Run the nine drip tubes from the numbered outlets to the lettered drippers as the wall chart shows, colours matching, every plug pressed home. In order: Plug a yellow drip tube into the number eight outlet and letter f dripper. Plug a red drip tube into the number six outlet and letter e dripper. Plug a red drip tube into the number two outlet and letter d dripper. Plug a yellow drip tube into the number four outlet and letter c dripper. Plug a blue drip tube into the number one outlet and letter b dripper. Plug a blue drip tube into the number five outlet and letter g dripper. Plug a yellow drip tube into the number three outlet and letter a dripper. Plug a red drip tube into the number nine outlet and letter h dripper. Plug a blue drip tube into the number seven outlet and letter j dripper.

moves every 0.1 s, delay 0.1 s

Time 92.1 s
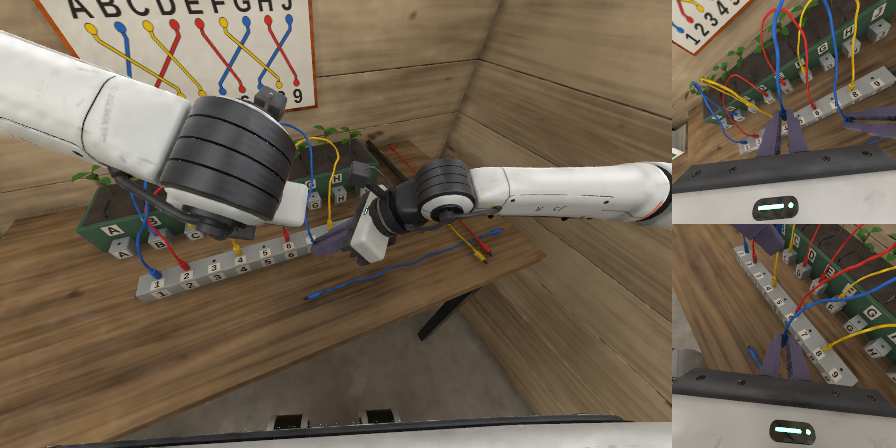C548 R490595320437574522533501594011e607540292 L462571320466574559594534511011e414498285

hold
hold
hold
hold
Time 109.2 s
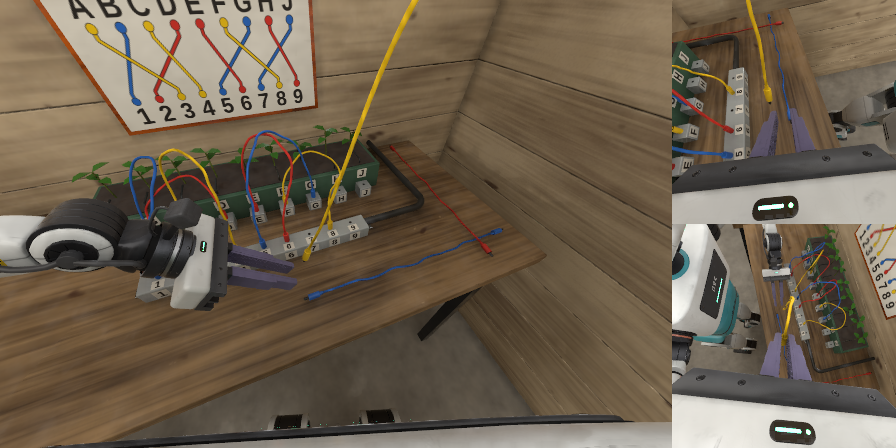C548 R541498312450587499498500600011e608494274 L480595303568570521530500405023e369532253

hold
hold
hold
hold
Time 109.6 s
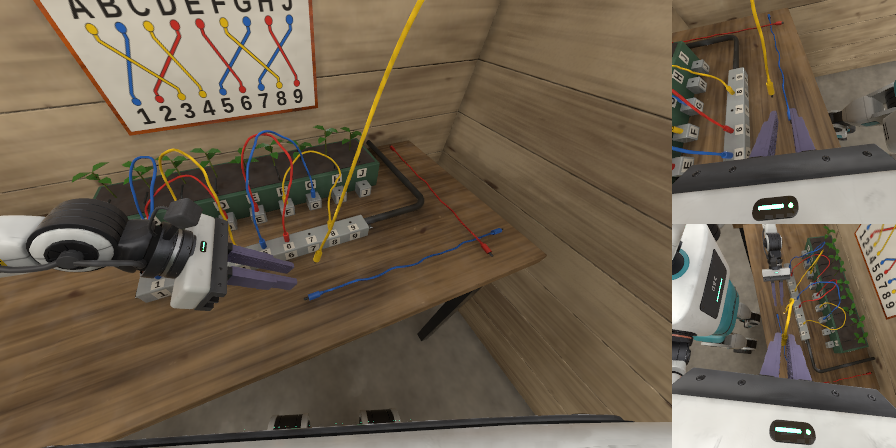C548 R541498312450587499498500600011e608494274 L480595303568570521530500405023e369532253

hold
hold
hold
hold
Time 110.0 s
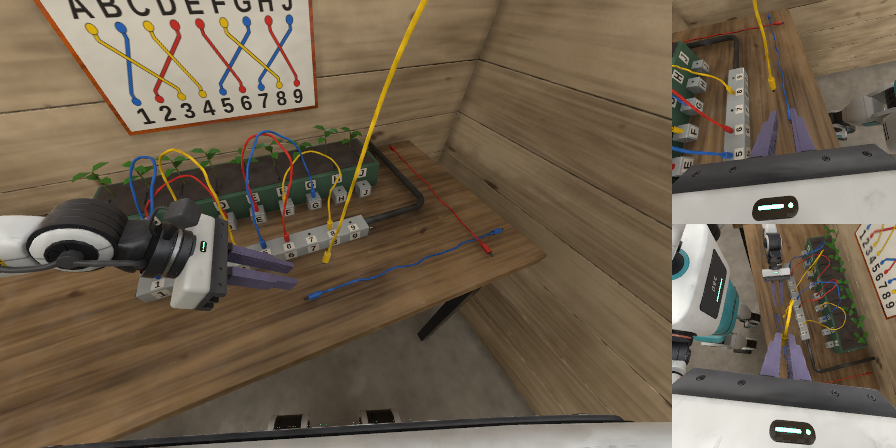C548 R541498312450587499498500600011e608494274 L480595303568570521530500405023e369532253

hold
hold
hold
hold
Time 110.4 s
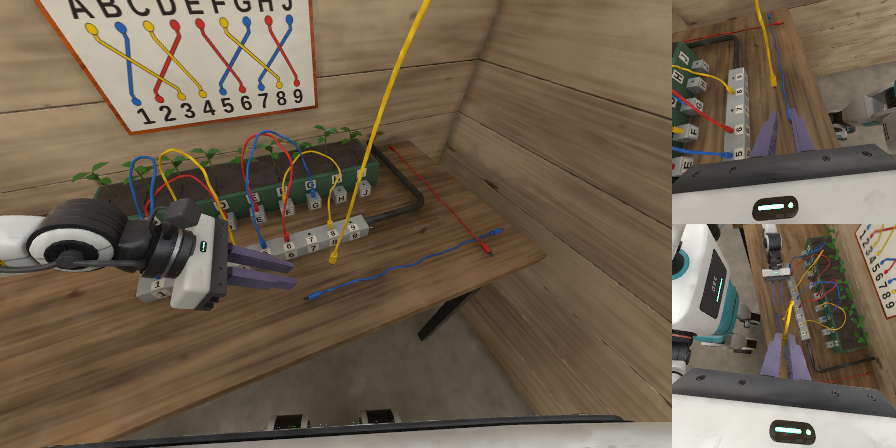C548 R541498312450587499498500600011e608494274 L480595303568570521530500405023e369532253

hold
hold
hold
hold
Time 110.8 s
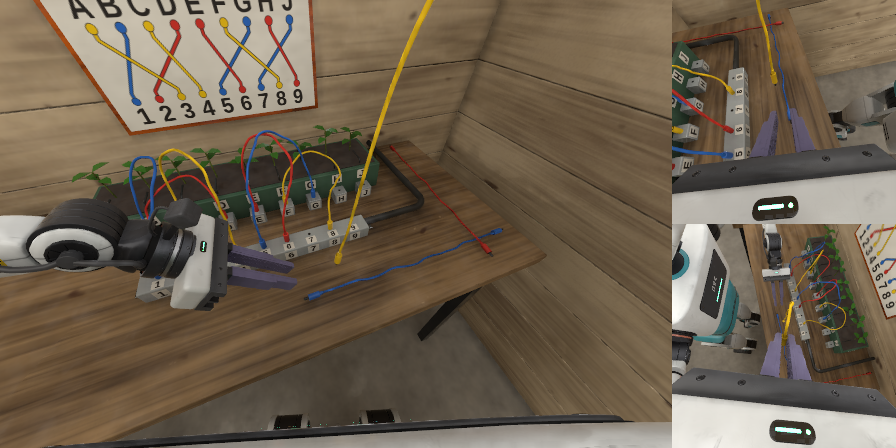C548 R541498312450587499498500600011e608494274 L480595303568570521530500405023e369532253

hold
hold
hold
hold
